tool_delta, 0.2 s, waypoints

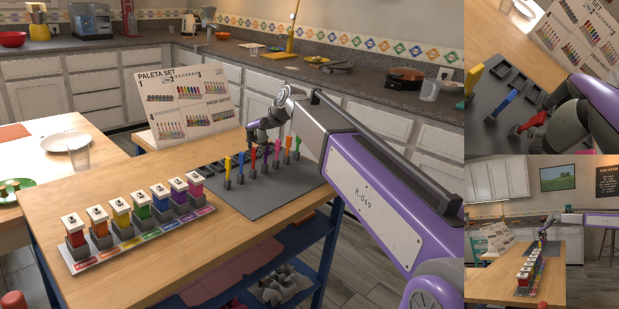R 92 483 967, 0 100 0, -64 0 77, 7, tips 15 29 122, 15 66 123, 6 36 86, -9 31 78, -18 32 70. Base. Camera 589, 2 46 89, 100 -4 0

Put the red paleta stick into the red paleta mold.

R500500500500500500493t501513495i502488497m500498496r500499496l502499496 B500500500
